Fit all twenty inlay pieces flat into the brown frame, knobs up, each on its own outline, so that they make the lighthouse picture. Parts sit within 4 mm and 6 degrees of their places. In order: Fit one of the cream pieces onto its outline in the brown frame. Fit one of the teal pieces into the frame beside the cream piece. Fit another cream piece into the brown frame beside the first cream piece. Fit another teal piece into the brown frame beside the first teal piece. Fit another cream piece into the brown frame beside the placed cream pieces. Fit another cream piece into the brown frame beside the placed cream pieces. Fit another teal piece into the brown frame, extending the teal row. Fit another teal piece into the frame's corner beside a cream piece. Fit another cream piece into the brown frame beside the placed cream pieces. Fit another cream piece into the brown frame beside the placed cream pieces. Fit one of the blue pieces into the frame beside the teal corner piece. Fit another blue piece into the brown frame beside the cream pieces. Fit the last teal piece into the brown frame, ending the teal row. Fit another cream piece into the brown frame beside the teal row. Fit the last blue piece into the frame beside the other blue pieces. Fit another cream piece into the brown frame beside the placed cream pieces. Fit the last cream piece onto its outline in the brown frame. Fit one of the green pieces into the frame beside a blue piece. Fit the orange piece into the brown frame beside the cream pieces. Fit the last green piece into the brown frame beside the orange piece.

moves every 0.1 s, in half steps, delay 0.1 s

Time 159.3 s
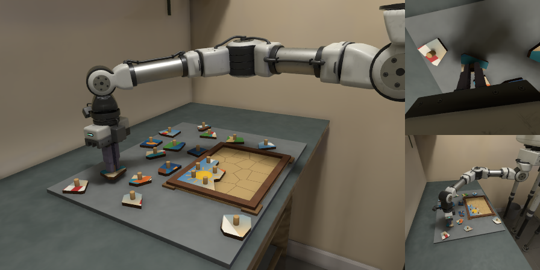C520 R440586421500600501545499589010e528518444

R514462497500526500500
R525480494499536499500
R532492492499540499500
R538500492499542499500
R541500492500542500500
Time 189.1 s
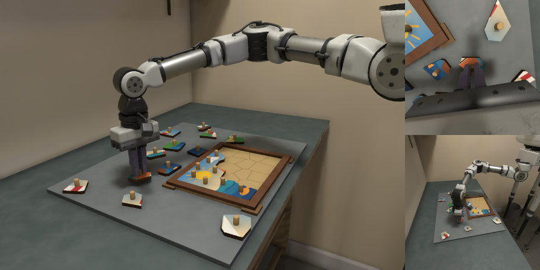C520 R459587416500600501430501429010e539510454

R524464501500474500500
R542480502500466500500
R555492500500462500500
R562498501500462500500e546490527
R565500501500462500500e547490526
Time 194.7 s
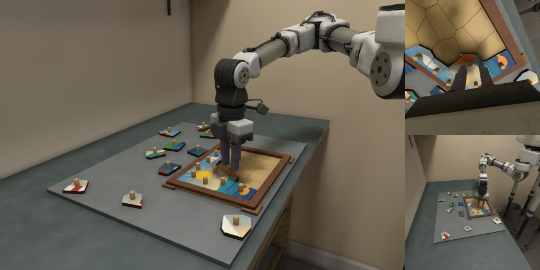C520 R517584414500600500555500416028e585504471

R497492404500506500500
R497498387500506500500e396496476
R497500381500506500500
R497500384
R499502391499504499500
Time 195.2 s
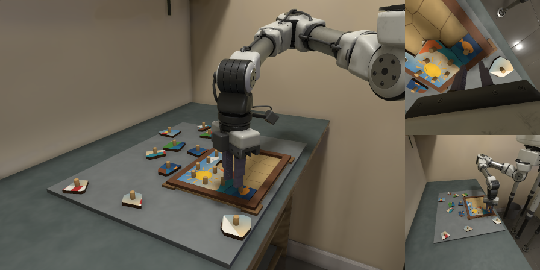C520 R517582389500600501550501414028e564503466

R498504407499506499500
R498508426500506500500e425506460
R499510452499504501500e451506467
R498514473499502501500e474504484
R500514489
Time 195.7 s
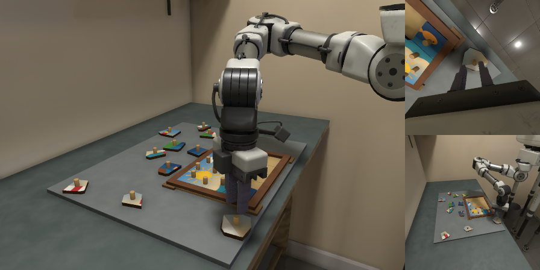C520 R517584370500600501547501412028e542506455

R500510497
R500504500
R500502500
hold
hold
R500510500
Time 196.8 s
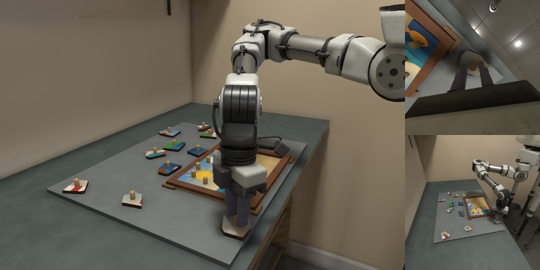C520 R517591369500600500546500411028e540509454

hold
R500502500
hold
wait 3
R500488500
R500476500
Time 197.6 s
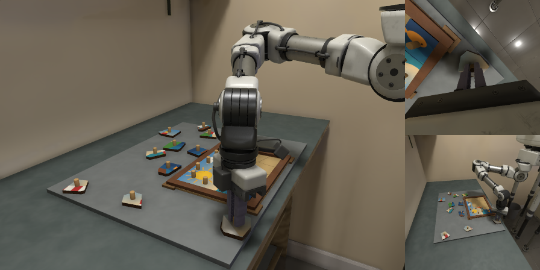C520 R517592369500600500547500412010e539510454

R500460500
R502452504500496500500
R500452517500484500500e526470513
R501464534500472500500e540474522
R500480558500464500500e560484532
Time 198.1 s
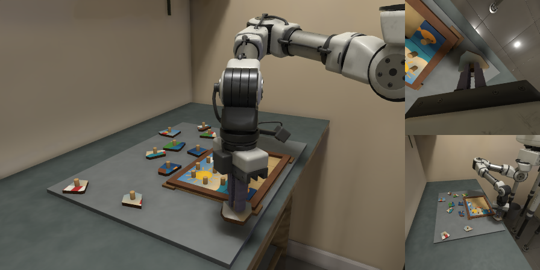C520 R517582370500600500550500414010e543506456

R502494576500460500500e577496540
R501500589500458500500e590498544
R502500593500458500500
R502500593501458499500
R502500593501458499500
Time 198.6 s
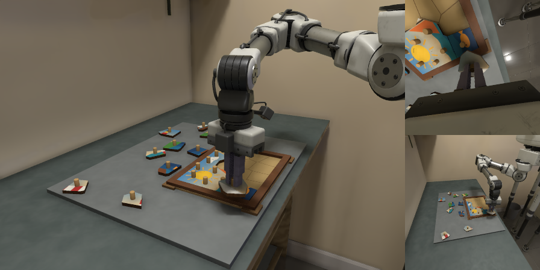C520 R517580391500600500578500438010e567504467

R502500593500456500500
R502500593501456501500e584500516
R502500593501456501500e578496511
R501500592501458501500e569498505
R502500588500458500500e567506505
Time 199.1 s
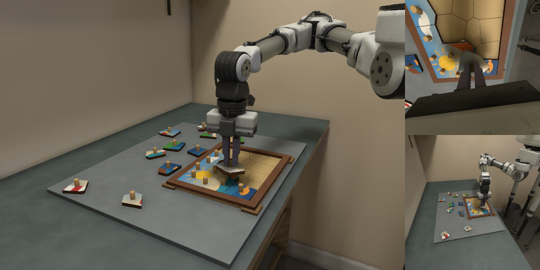C520 R517580412500600500594500467010e584504471

R502500579500458500500e555504503
R502504565500458500500
R501512548500462500500
R501518528501472499500
R500522514501484501500
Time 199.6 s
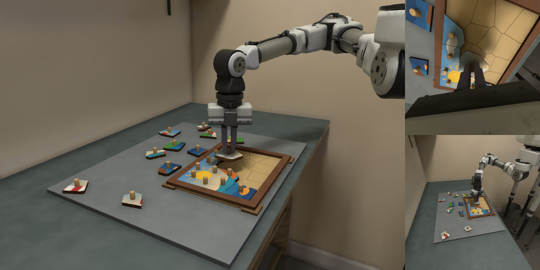C520 R517581430500600500600500502010e597506472

R499522504
R499520501500498500500
R500516500
R500512500
hold
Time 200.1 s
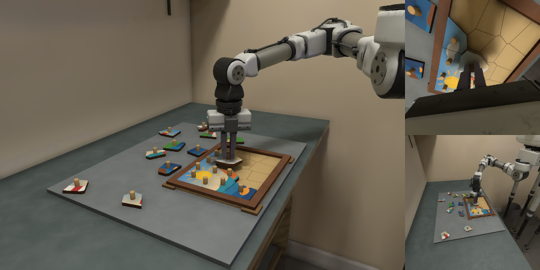C520 R517586432500600500600500509010e597509472

hold
hold
R500504500
R500508500
R500512500
R500512500
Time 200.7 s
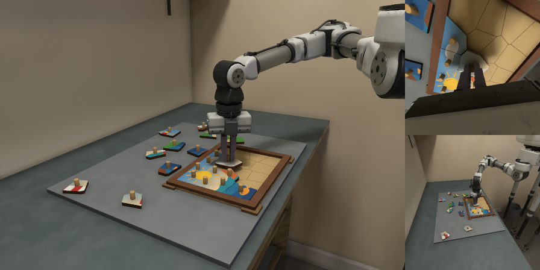C520 R517588432500600500600500509010e596511473

R500512500
R497510500
R496508499
hold
R500502500
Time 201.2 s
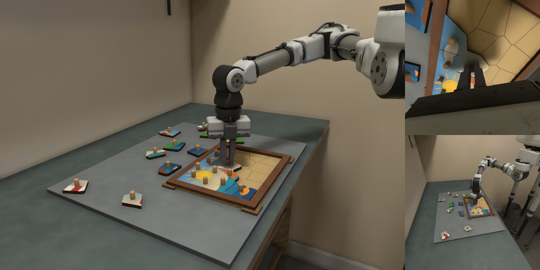C520 R517590432500600500600500509010e595512473

hold
hold
R500502500500500500518
Re500494500
hold
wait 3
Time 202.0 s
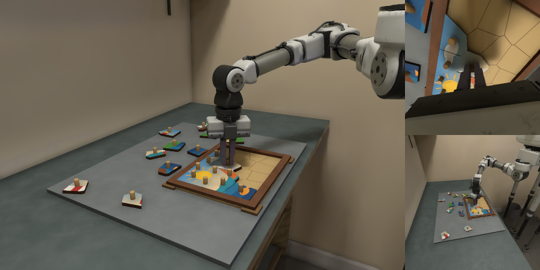C520 R517590432500600500600500509010e595511473

hold
hold
R500496500
R500488500
R499478501
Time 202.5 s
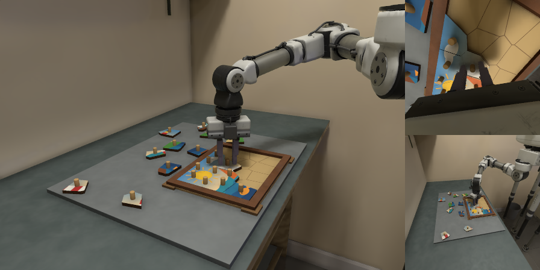C520 R517590432500600500600500509028e595511473

R496468502
R482466499
R462472500
R436482500e439494497
R415492499e419500495
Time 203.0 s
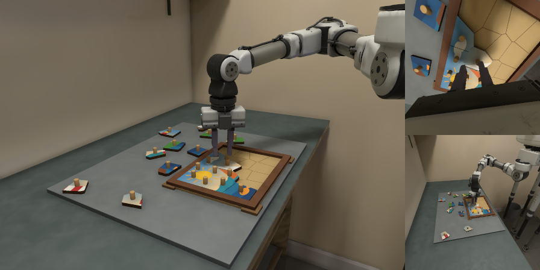C520 R510583432500600500600500509028e590508472

R401498500e409504491
R398500500e406508486
R401500500e412512483
R407500500e422510481
R419504501e433512481
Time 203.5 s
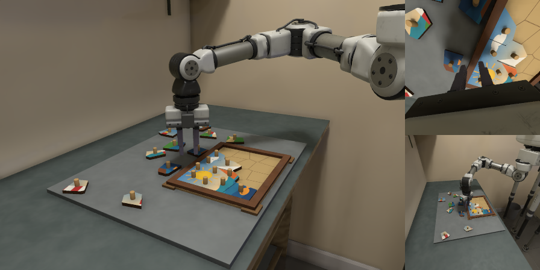C520 R485582432501600500600499509028e567510468

R435508502e446508482
R458512501
R477514501
R492512500
R496510502
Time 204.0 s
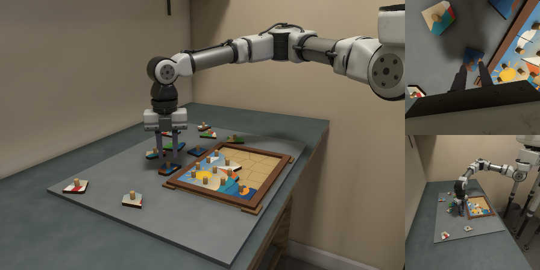C520 R476585432501600500600499509028e559512466

hold
hold
R501500499
hold
hold
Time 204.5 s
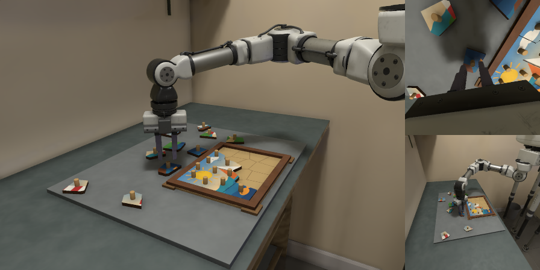C520 R475586432500600500600500509028e559513465

R500510500
R500520500
R500528500
R500528500500500500472
R500520500
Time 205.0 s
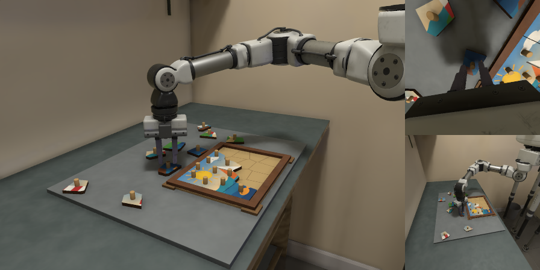C520 R475590432500600500600500509028e558515465

R500510500
hold
hold
R500500500
hold
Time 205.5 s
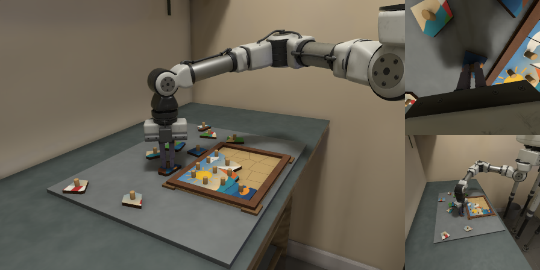C520 R475592432500600500600500509010e558517465

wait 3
R500488500
R500474500
R500458500500502500500e507472501
R504452498500504500500
R510452495500516500500
